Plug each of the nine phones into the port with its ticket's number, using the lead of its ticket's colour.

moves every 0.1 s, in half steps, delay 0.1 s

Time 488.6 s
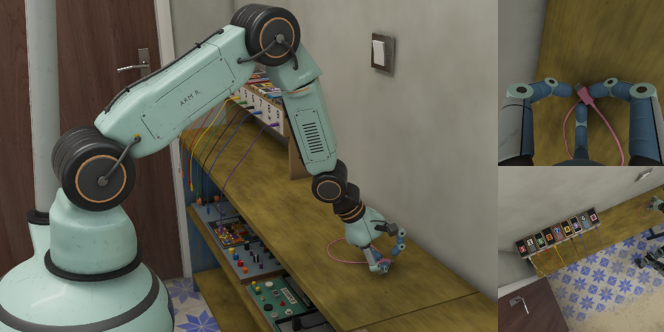C522 R569673524553585507416553488028t500478633i519511633m481511632e505540503

R496490500
R494478500i499500500
R492466501
R490456499
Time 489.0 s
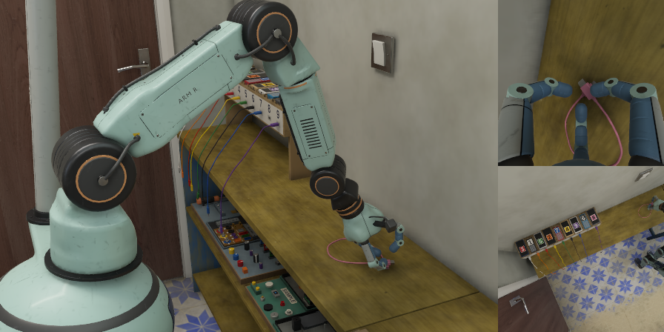C522 R568669525553585507416553488028t500478633i519511633m481511632e503536503

R490458499
R494466498
R496478498
R498488500
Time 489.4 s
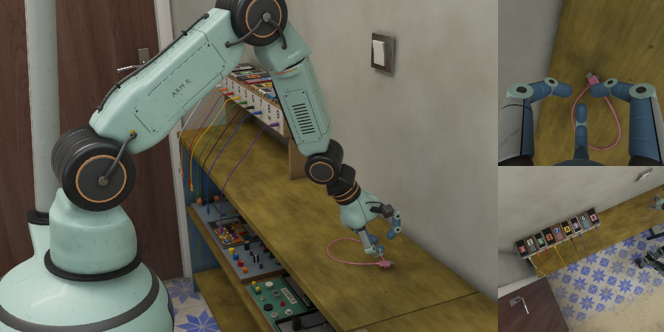C522 R567661524553585507416553488028t500478633i519511633m481511632e499530501

hold
hold
hold
hold
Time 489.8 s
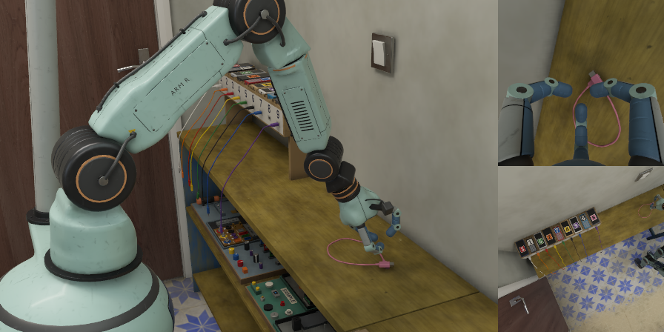C522 R566661524553585507416553488028t500478633i519511633m481511632e499529501

Rt500496504i504502504m496502504
Rt500482511i517509512m483509512
Rt500463515i535520515m464520516
Rt500453510i543524509m457525510
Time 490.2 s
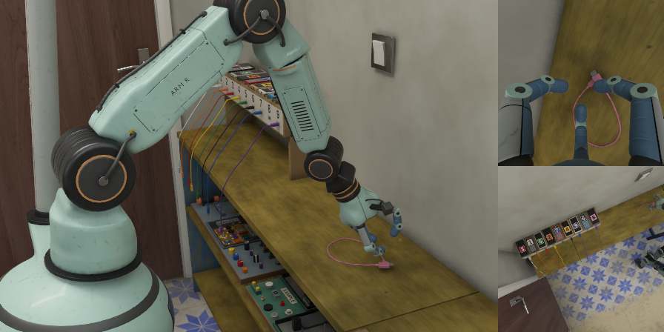C522 R566661524553585507416553488067t500459645i536521645m464521645e499529501

Rt500460502i535520501m465520501
Rm481511497
Rt500490498
Rt500497499
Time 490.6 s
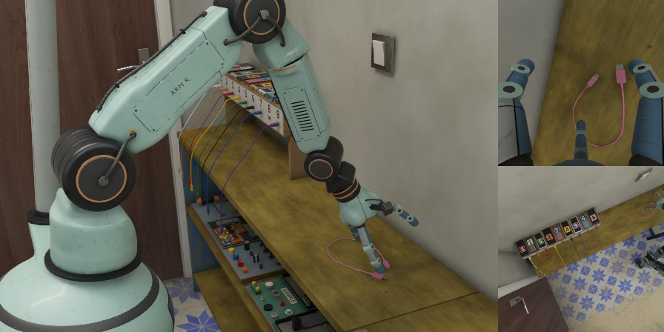C522 R566661524553585507416553488142t500419647i570540647m430540647e499529501

hold
Rt500501500i499500500m501500500
Rt500513500i489494500m511494500
hold
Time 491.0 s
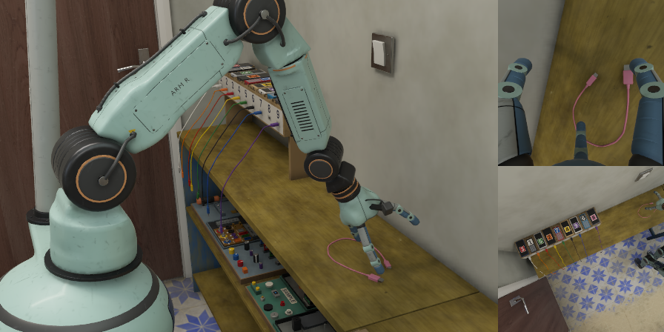C522 R566661524553585507416553488139t500422647i567539647m433539647e499529501

R498500500500500498500t500510500i491494500m509494500
R494500500502500496500t500506500i491495500m509495500
R492500501502502494500t500505500i490494500m510494500
R492500501500502494500t500505500i491495500m509495500
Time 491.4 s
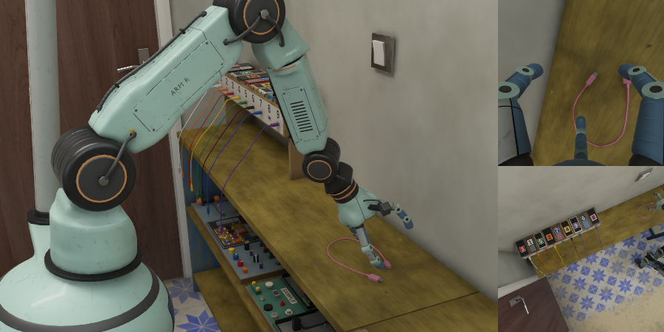C522 R565661524555583507417555489110t500435647i554531647m446531647e499529501

R492502501500502494500t500506500i491495500m509495500
R490502501502502494500t500507500i490494500m510494500
R490502501501502492500t500508500i490494500m510494500
R492500501501500492500t500509500i490494500m510494500
